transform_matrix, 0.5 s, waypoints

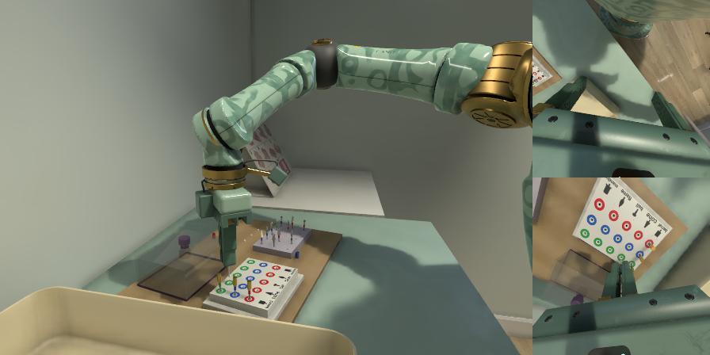R 476 -405 84, 0 0 -100, 0 100 0, 5. L 285 1 319, 0 0 -100, 0 100 0, 110. Base. Camera 611 65 335, -39 -89 -24, -92 40 0
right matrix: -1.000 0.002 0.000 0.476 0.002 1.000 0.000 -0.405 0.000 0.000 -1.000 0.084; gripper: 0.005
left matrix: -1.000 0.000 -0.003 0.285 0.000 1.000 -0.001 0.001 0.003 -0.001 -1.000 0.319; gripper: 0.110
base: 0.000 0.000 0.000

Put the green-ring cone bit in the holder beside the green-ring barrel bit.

right matrix: -1.000 0.002 0.000 0.476 0.002 1.000 -0.001 -0.405 0.000 -0.001 -1.000 0.072; gripper: 0.000
left matrix: -1.000 0.000 -0.002 0.285 0.000 1.000 -0.001 0.001 0.002 -0.001 -1.000 0.319
